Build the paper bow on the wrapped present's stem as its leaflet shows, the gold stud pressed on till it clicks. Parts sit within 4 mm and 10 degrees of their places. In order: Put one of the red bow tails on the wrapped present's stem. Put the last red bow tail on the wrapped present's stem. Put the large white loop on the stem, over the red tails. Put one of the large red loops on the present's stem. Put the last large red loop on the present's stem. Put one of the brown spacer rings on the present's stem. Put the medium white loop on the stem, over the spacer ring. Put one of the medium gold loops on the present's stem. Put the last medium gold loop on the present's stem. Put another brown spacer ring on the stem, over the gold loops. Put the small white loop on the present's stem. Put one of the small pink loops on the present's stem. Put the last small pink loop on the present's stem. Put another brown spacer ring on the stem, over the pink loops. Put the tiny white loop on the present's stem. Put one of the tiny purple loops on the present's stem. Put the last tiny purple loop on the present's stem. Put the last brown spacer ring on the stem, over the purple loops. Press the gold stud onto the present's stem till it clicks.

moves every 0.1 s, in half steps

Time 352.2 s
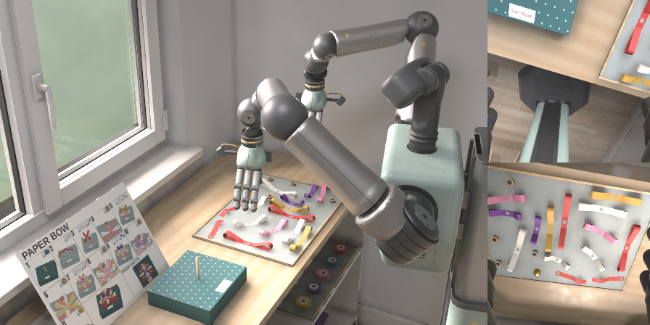C527 R553710717500600500475500403126t500425645i523574647m500574647r477574647e627625711 L505719636501600499525500597126t500576645i523426647m500426647r477426647e522632563

R502498498 L502498498
Ri500503499r500503499
Ri500511495r500511495
Ri500517491r500517491
Ri500521487r500521487
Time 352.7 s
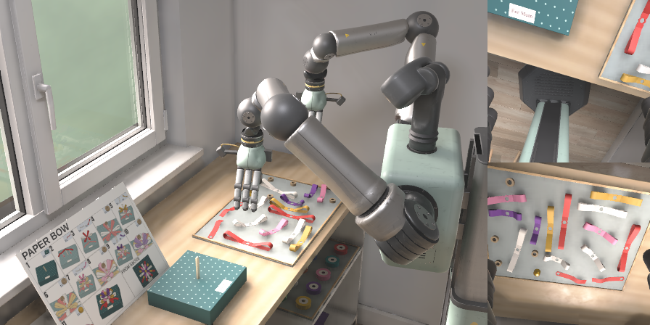C527 R553710717500600500475500403126t500425645i523583643m500574647r477583643e627625711 L505719636501600499525501597126t500576645i523426647m500426647r477426647e522632563

Ri500517489r500517489
Ri500511492r500511492
Ri500507494r500507494
hold
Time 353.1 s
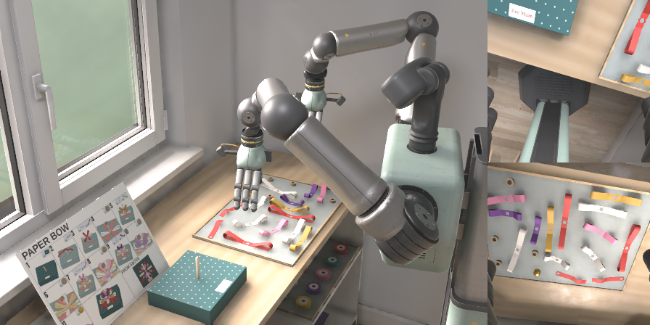C527 R553710717500600500475500403126t500424645i523600631m500574647r477600631e627625711 L505719636501600499525501597126t500576645i523426647m500426647r477426647e522632563

hold
R502492496 L502494496
R502478496e496482500 L502480496e500484502
R502462498e496464500 L502462498e500466502
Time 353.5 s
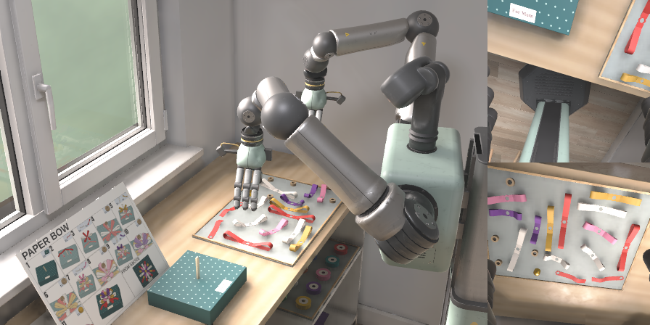C527 R552708716500600500475500403126t500424645i523602629m500574647r477602629e627624711 L504717636501600499525501597126t500576645i523426647m500426647r477426647e522631563

R504452498e496454500 L502450498e500456504
R504450498e496454498 L504450498e502456504
R502452498e496456498 L502454498e502458504
R502464496e494462505 L502466498e498464504
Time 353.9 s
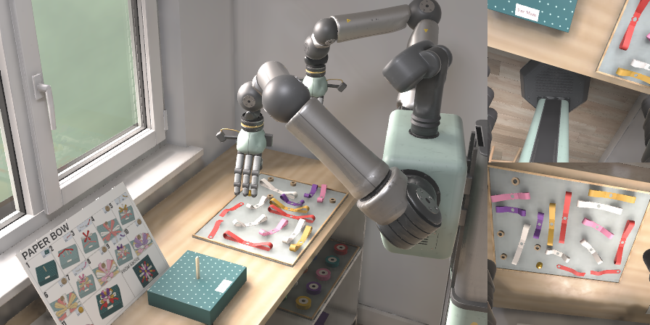C527 R553698717500600500475500403126t500424645i523602629m500574647r477602629e627614711 L505707636501600499525500597126t500576645i523426647m500426647r477426647e522621563

R502482496e495478507 L502482496e494478503
L502496496
hold
hold
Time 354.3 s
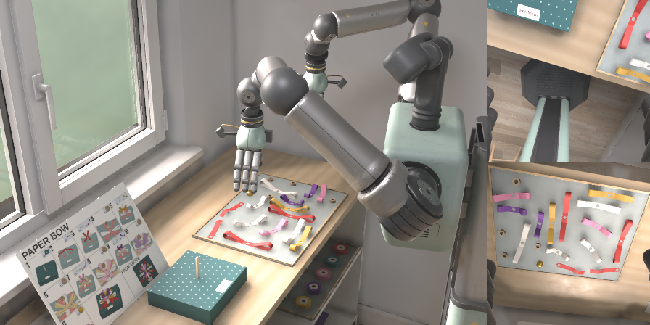C527 R553696716500600499475500403126t500424645i523602629m500574647r477602629e627611711 L504705636501600499525501597126t500576645i523426647m500426647r477426647e522618563

hold
R502496498500490500500t500501500m500499500 L500484498502500504500e514486502
R502498498500478500500t500504500m500496500 L494468499503500508500e528470501
R502498498500462500500t500508500m500492500 L490444499503500514500e536460498
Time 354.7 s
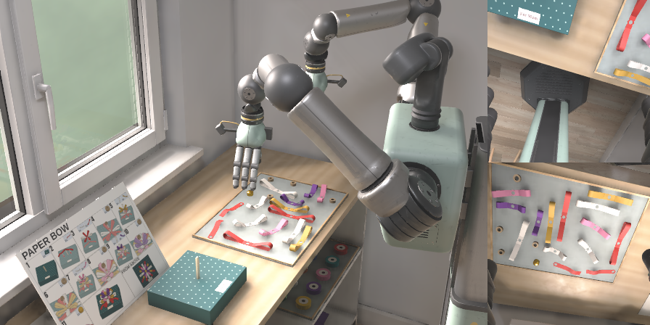C527 R552696717500600499483499402126t500426645i523602629m500572647r477602629e627611711 L504702636498600500525500597126t500576645i523426647m500426647r477426647e524615562

R502498496500450500500t500510500m500490500 L490424501504500520500
R502498496500458500500t500511500m500490500 L490410501507500523500
R504498496502472500500t500509499m500490499 L490400499507500527500
R502496498500486502500t500507499m500490499 L496394496507500529500
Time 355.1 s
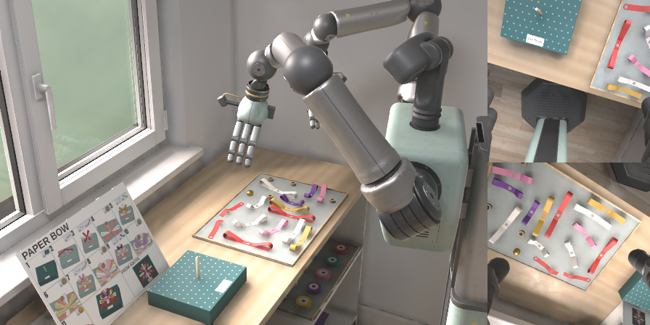C527 R552696717501600500511499401107t500437646i523602629m500561647r477602629e627609710 L501686637484599504525500597126t500576645i523426647m500426647r477426647e534605560

R502496498500496502500t500506500m500489500 L502394498507500527500
Rt500506500m500489500 L506404497507500523500
Rt500507500m500489500 L508418495504500522500
Rt500508500m500489500 L508440495504500516500
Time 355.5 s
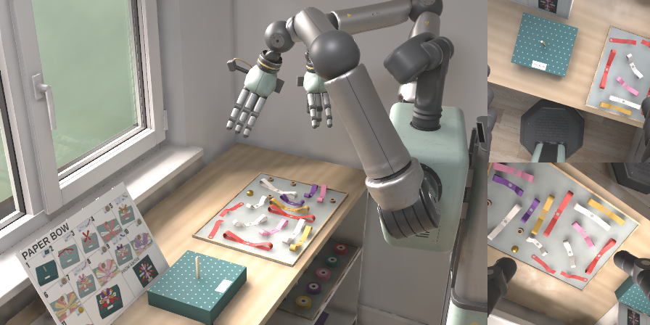C527 R553696717500600500515500401084t500444645i523602629m500546647r477602629e627610710 L500662637463593509525501597126t500576645i523426647m500426647r477426647e546596556

Rt500509500m500489500 L506462495503500510500
Rt500509500m500488500 L504480496503500506500
Rt500509500m500488500
Rt500509500m500490500
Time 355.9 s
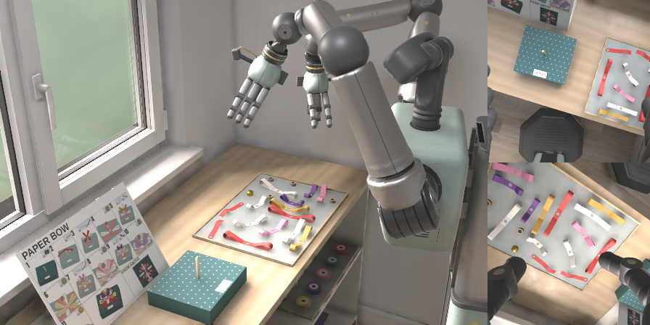C527 R552696717500600500515500401061t500454645i523602629m500533647r477602629e627610710 L501657636459590510525500597126t500576645i523426647m500426647r477426647e549595555

Rt500509500m500495500
Rt500509500m500497500
Rt500510500m500498500
R504498496t500511500 L504498496
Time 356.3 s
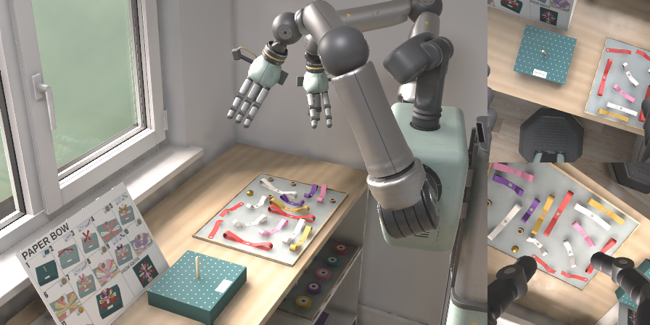C527 R553696717500600500515500401048t500462645i523602629m500527647r477602629e627610710 L501657637459590510525500597126t500576645i523426647m500426647r477426647e549595555

R503496494t500507498i500499501m500488497r500499501 L503496494
Rt500501499i500501500m500499500r500501500
Rt500502500m500502501
Rt500503500
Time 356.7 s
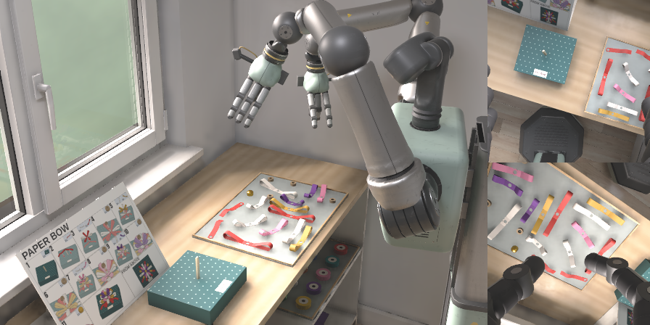C527 R553695716500600500515500401035t500469644i523603629m500522646r477603629e627610710 L501656636459590510525500597126t500576645i523426647m500426647r477426647e549595555

hold
Rt500502500m500501500 B503501503
B512505515
B525511531
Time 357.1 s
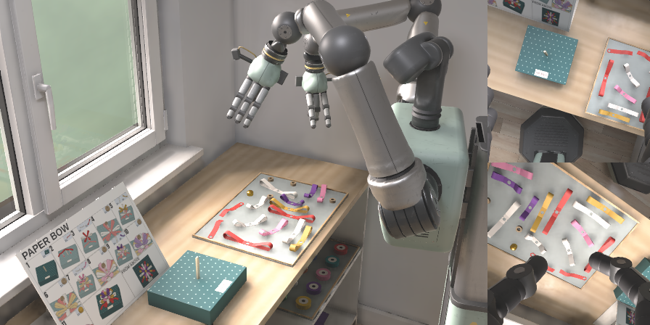C527 R550695715499600500516500401036t500472645i523603629m500526647r477603629e623610710 L500656634458590509523501597126t500576645i523426647m500426647r477426647e548595553

B536516545
B543519553
B545520556
B543519554
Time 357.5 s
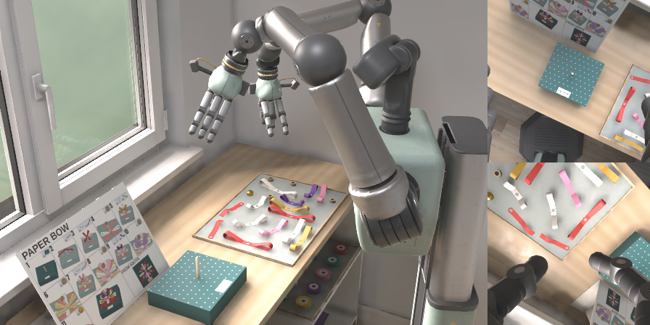C527 R510696699500600500531500405036t500472645i523603629m500526647r477603629e585609705 L473657611458591503508500600126t500576645i523426647m500426647r477426647e535595539

B533515542
B522510528
hold
hold
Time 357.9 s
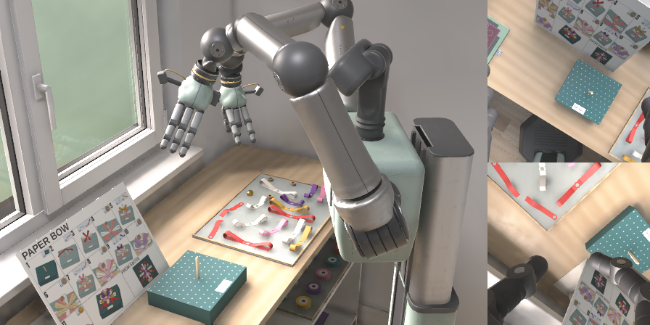C527 R490696687501600500539500408036t500472645i523603629m500526647r477603629e566610700 L460657596458591500499500600126t500576645i523426647m500426647r477426647e529594530

hold
hold
hold
hold
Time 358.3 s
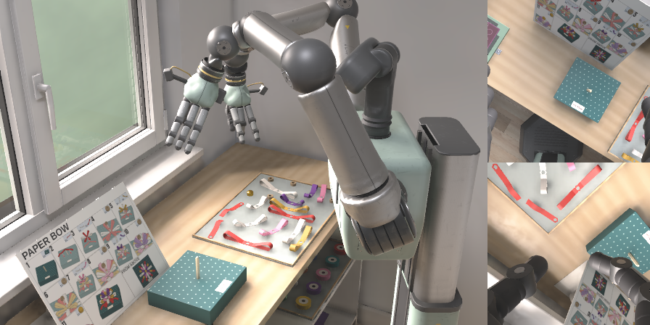C527 R492696688500600500539500408036t500472645i523603629m500526647r477603629e565609701 L462656598457590499499500600126t500576645i523426647m500426647r477426647e529595531

L501500494500500500500
hold
hold
hold
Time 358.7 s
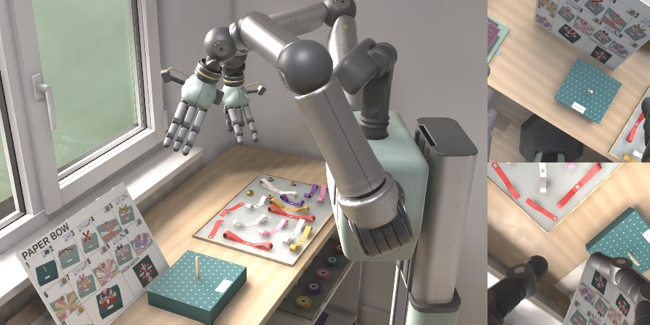C527 R492695688500600500539500408036t500472645i523603629m500526647r477603629e565610701 L462656597457590499499500600126t500576645i523426647m500426647r477426647e529595531

hold
R500498498
R500498504500500502500
R503498514498502504500
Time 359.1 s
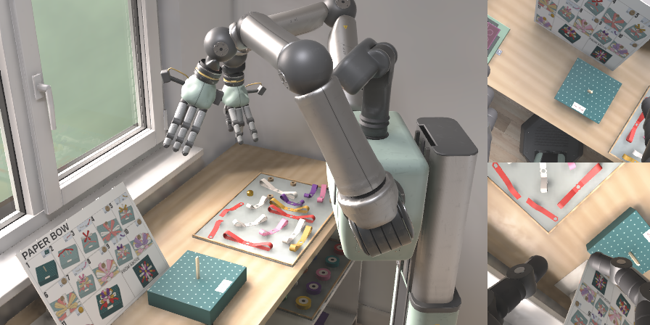C527 R491696688500600500539500408036t500472645i523603629m500526647r477603629e566610701 L462657597458591499499500600126t500576645i523426647m500426647r477426647e529595531

R506500521496502504500
R507502529497502506500
R508506535497504508500
R508510539495504509500
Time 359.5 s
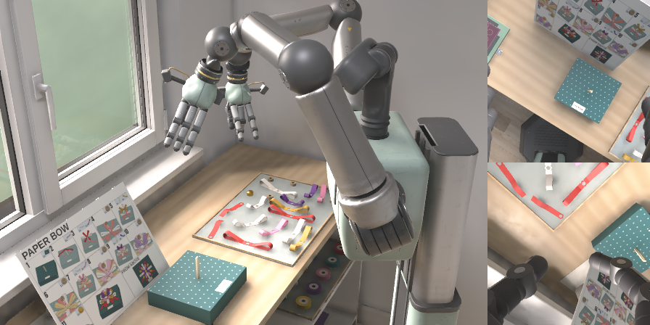C527 R492697695495600497537499407036t500472645i523603629m500526647r477603629e571614705 L462657597457590499499501600126t500576645i523426647m500426647r477426647e529595531

R511512543495504509500
R513518547493504509500
R513524549493502509500e527544529
R513532547493502509500e526552531
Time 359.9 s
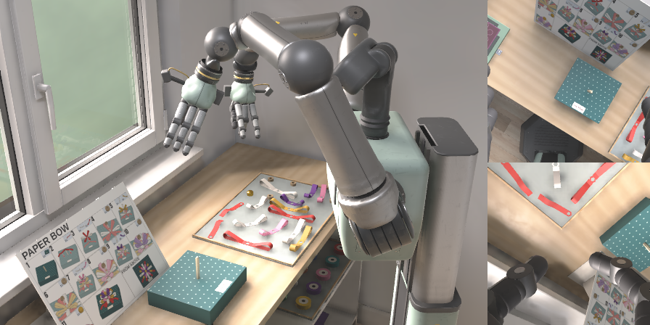C527 R494701705488599491536496407036t500472645i523603629m500526647r477603629e578622711 L462657597457591499499500600126t500576645i523426647m500426647r477426647e529595531

R513540545493500509500e524558532
R512548541493498509500e522562532
R510556533493496507500e516566533
R507564525493494507500e507568529
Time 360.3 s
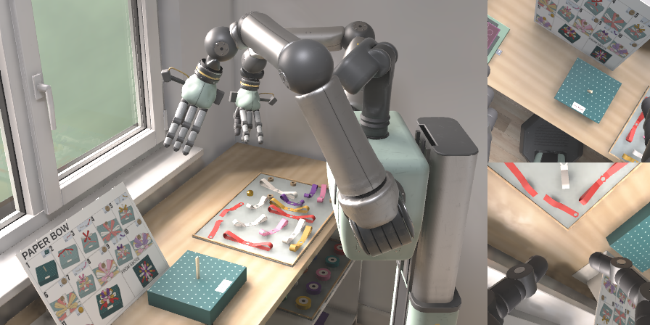C527 R496712714483597484537492408036t500472645i523603629m500526647r477603629e583636717 L462657597457590499499500600126t500576645i523426647m500426647r477426647e529595531

R502570520492492505500e499572528
R499572512494488505500e495576527
R494576503496484502500e485576526
R487576493496482502500e472570521
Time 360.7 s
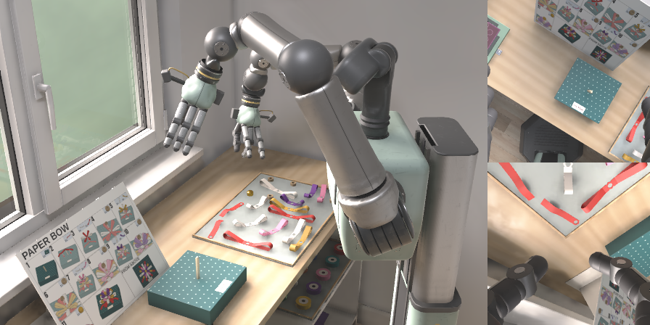C527 R495729717481596478546489412036t500472645i523603629m500526647r477603629e582652723 L462657597457590499499500600126t500576645i523426647m500426647r477426647e529595531

R485574488498480502500e470568517
R482570484500476502500e465560514
R478566478502474500500e453552511
R475560477506474499500e451546509
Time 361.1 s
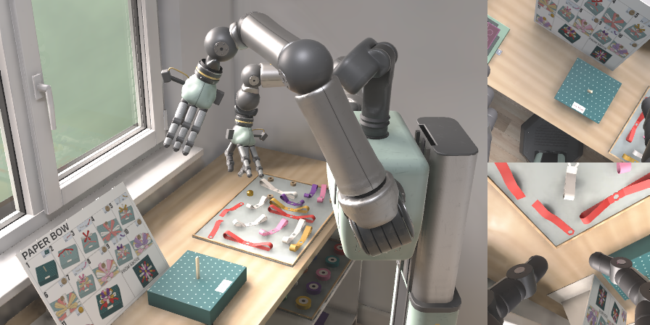C527 R491745713485595474561488422036t500472645i523603629m500526647r477603629e575665726 L462657597457590499499500600126t500576645i523426647m500426647r477426647e529595531

R473554477508470499500e447540508
R476546480508470499500e446528502
R476540482510472499500e446522500
R476530484512472499500
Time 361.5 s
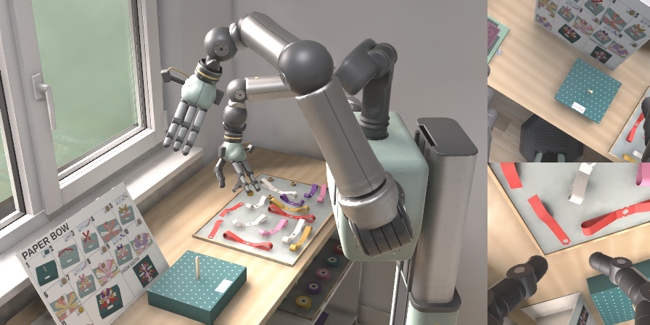C527 R485755710491597476576491435036t500472645i523603629m500526647r477603629e563672727 L462657597457590499499500600126t500576645i523426647m500426647r477426647e529595531

R477524490514472500500
R477518496514474500500e455508495
R478512500514474498500e453494493 Le494496503
R480508502514476498500e457492493
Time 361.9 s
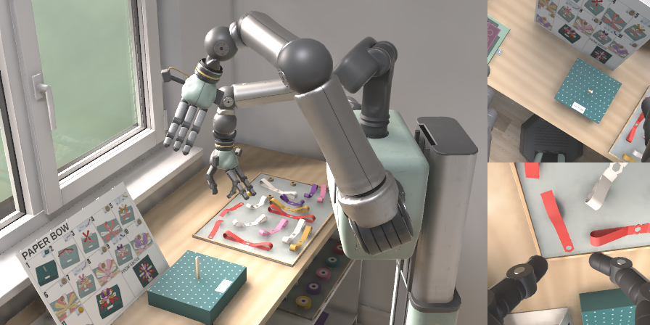C527 R480760709497599485588496453036t500472645i523603629m500526647r477603629e554673726 L462656597457590499499500600126t500576645i523426647m500426647r477426647e529594531

R481502508516476498500e457488493 Le499504506
R483498510516480498500e465490492
R489498507512486499500e475492493
R493498507510488499500e479492494
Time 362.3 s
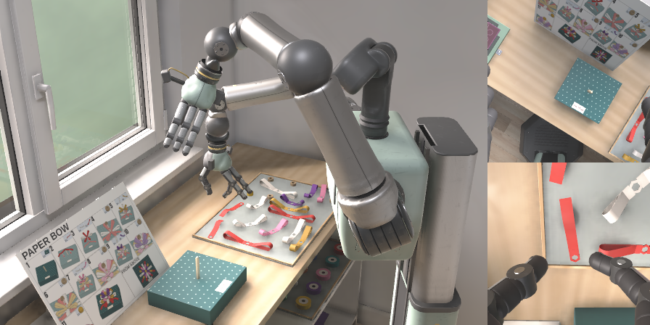C527 R476761711499600494594499466036t500472645i523603629m500526647r477603629e547671725 L462657597457591499499500600126t500576645i523426647m500426647r477426647e529595531

R495496507508492499500e483490494
R496496504506494499500
R496496500504496500500
R500496498
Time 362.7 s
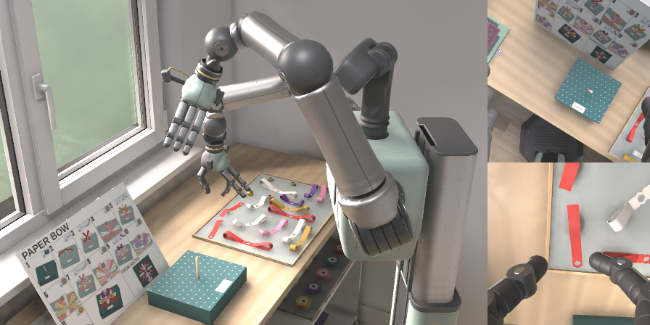C527 R474760713500600499596500472036t500472645i523603629m500526647r477603629e544670724 L462657597457590499499501600126t500576645i523426647m500426647r477426647e529595531

hold
hold
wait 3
R500498498
hold
